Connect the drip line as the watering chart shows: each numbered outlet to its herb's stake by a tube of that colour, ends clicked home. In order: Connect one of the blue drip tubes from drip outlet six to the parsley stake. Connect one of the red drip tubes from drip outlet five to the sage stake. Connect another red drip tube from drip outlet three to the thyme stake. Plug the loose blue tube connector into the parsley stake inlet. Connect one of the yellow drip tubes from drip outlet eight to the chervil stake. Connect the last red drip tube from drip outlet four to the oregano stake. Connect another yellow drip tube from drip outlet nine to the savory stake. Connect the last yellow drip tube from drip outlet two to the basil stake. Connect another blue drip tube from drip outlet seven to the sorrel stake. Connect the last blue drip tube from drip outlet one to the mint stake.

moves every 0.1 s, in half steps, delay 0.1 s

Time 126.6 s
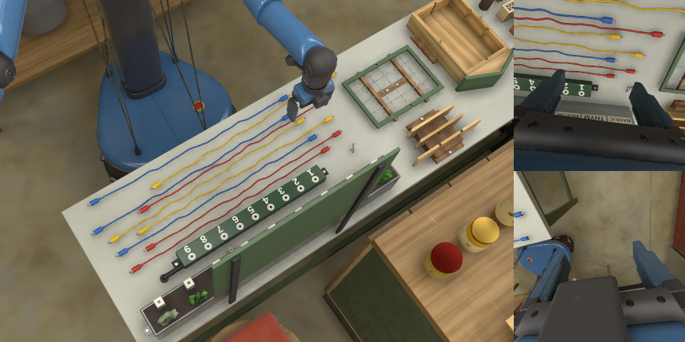C568 R351847341500600500414500450094e373787418 L555859436500600500586500550094e513812503

hold
B502499501
B506497502
B512495503
B518492505
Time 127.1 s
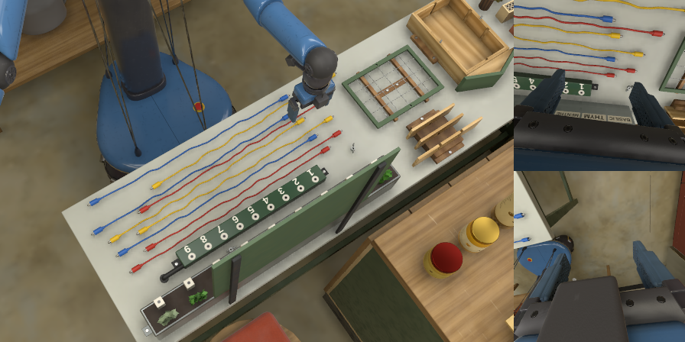C568 R352846340500600500414500449094e373787417 L555859435500600500586500551094e513812502

B523490507
B526488508
B528487508
R500500500 L500500500 B529487508
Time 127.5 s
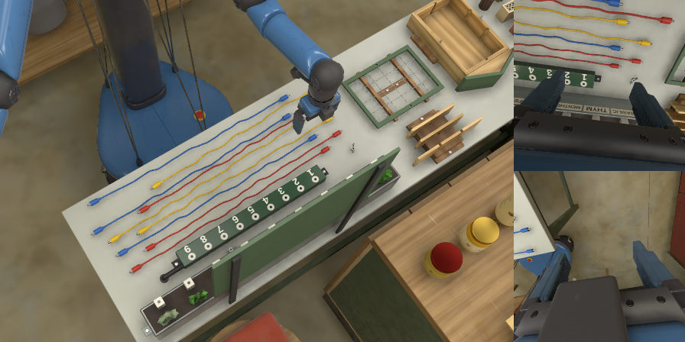C568 R358847326500600500415500447094e377787405 L559859425500600500585500553094e515812493

B528488508
B526489508
B523490507
B519491506
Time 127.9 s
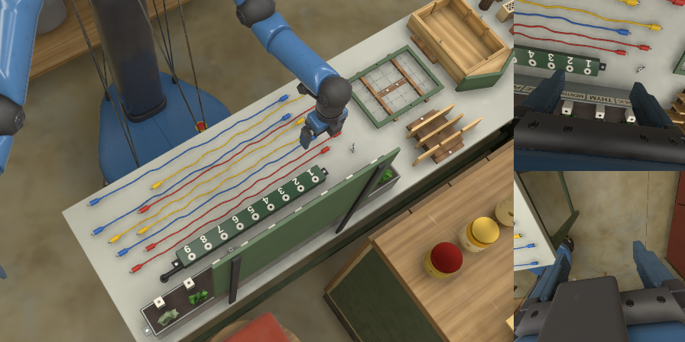C568 R365847311500600500416500445094e382787390 L563859415500600500584500555094e518812482

B514494504
B508497502
hold
hold
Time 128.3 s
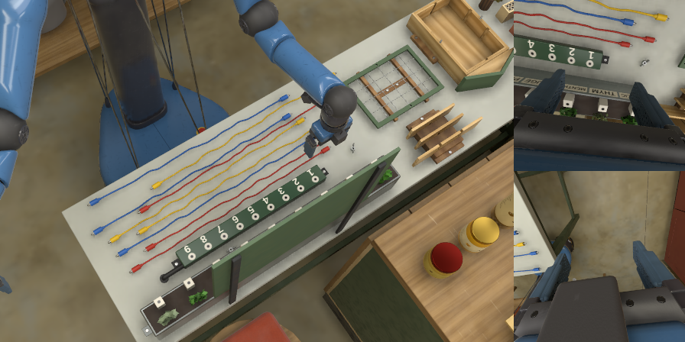C568 R368847304500600500417500445094e385787383 L565860410500600500583500556094e519812476

hold
R501504502e500506500 L501506502e500506500
R501522498e500520500 L499522498e500520500
R501540496e500534500 L501536496e500534500
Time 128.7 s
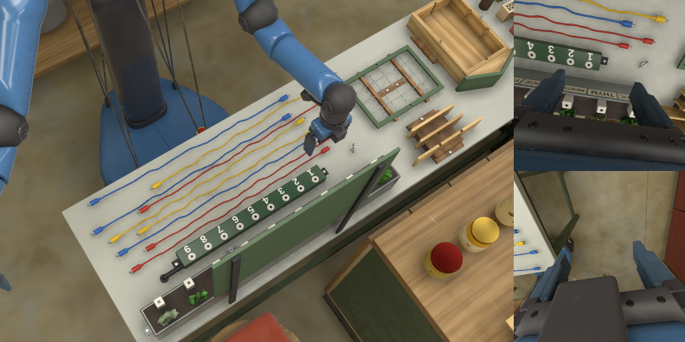C568 R367847305500600500417500445094e385788383 L565860412500600500583500556094e519812476

R499550498e500540500 L501546498e500542500
R500548500e500540500 L500548500e500542500
R499540502e500540500 L499544502e500540500
R499536502e500540500 L499538502e500540500
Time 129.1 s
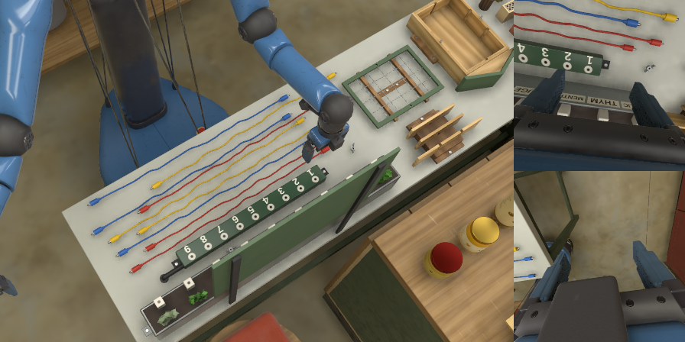C568 R368859304500600500417500445094e385796383 L565871411500600500583500556094e519821476

R501538502e500540500 L501538502e500540500
R500538500e500540500 L500538500e500540500
R500534500e500540500 L500534500e500540500
R500522500e500536500 L500522500e501534498
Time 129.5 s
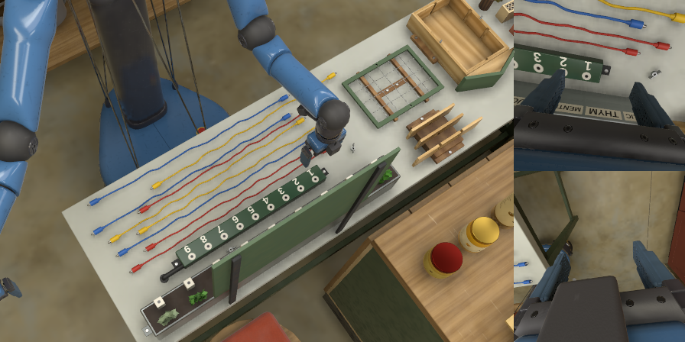C568 R367867305500600500417500445094e385805383 L565879411500600500583500556094e519830476

hold
hold
hold
hold
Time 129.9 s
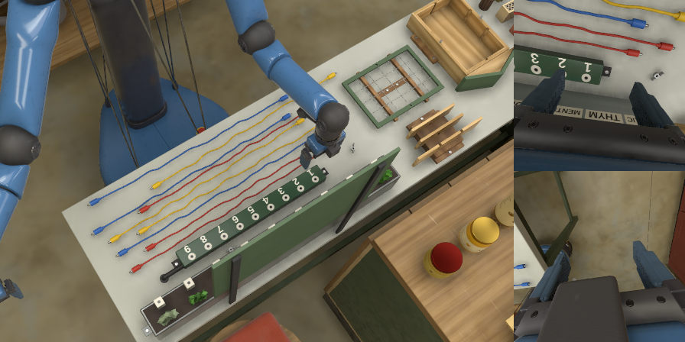C568 R368869305500600500417500445094e385809383 L565881411500600500583500556094e519834476

hold
R515508508499490502460 L497504505503510497460
R528512519496480507460 L496508509505522495460
R535514527496476509460 L496510516506528492460
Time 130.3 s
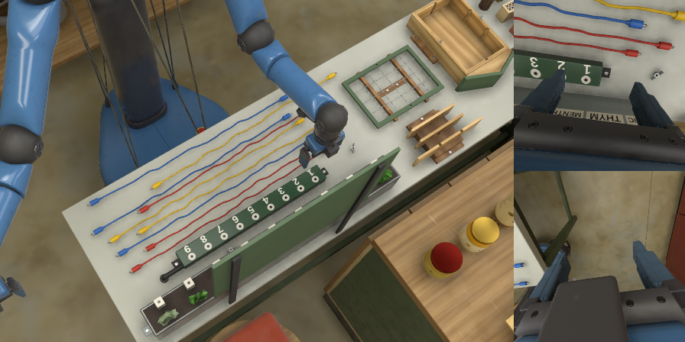C568 R370870306498600499420498440094e385811384 L565882412502600502586498551092e519834476

R537514529496474509500 L497510518509532489460
R537514529496474509460 L495510518512534490460
R534516526496476509460 L494510516510532493471
R536516525497474511466 L497508511509526493500
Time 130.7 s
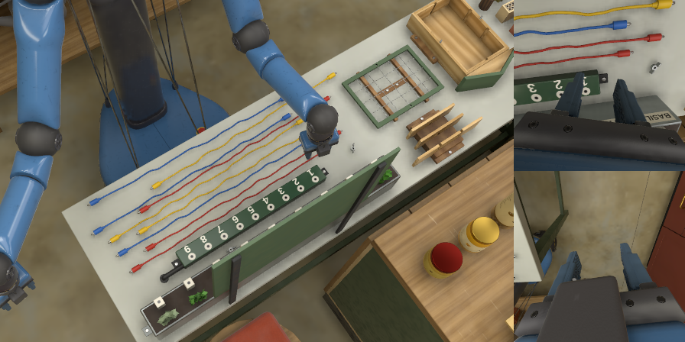C568 R378873312492599495434490426054e392823393 L564884416509599507595489528037e515836478

R539516528499472511500 L496506507507520494500
R546518530499470513500 L496504509509520495500
R549516534498470515500 L498504513511524495500
R549512534498470515500 L497502518513530494500
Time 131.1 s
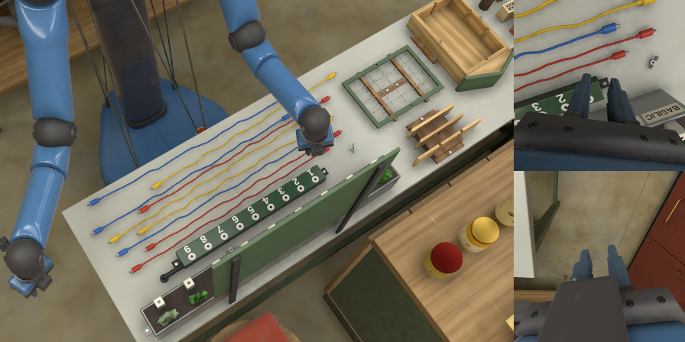C568 R387877318484598490453484413026e398831402 L563885418515598512598484509027e513838479

R549510534501470516500 L495500520517532493500
R549508534501472516500 L493496519517530493500
R549506534501474516500 L493494519519530493500
R550504536501474516500 L495492520519530493500
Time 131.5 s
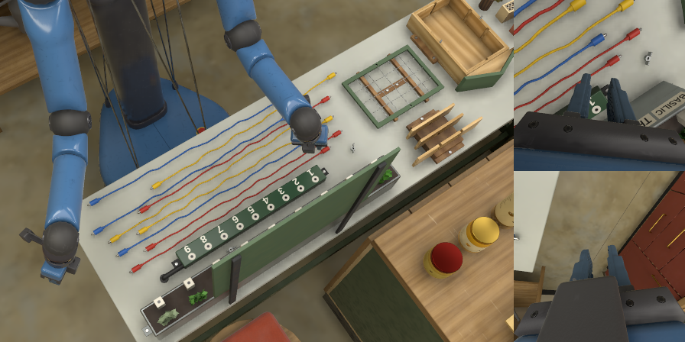C568 R398879326474595485476479405026e405837412 L562885422524595519596479484027e510839480

R550502536502474516500 L495490520519530493500
R550500536502476516500 L496488522519528494500
R552498535501476518500 L497488518519524494500
R557498540502474520500 L499492511512514497500
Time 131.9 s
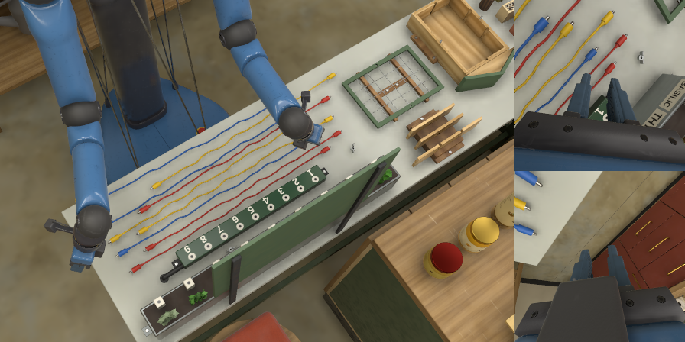C568 R410879334465592480498478402026e409841420 L561883426534591526589479460027e507841482

R562496543502474522500 L499498504504504499500
R562496543502474522500
R560496541502474522500 L499498502504504499500
R549498534504480520500 L496494509512514497500
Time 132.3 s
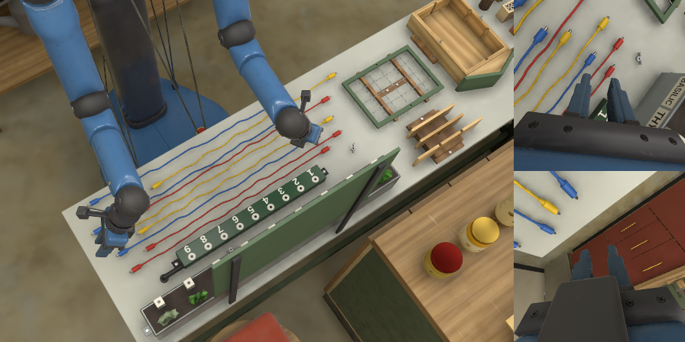C568 R423878343455585473521481404026e414843428 L561882427536589528587479455027e506841483

R536502523502486516500 L494490516519522494500
R530506518502486514500 L493492519523526491500
R528510519502486514500 L494496516524526491500
R526516519502486516500 L494504514525524493500
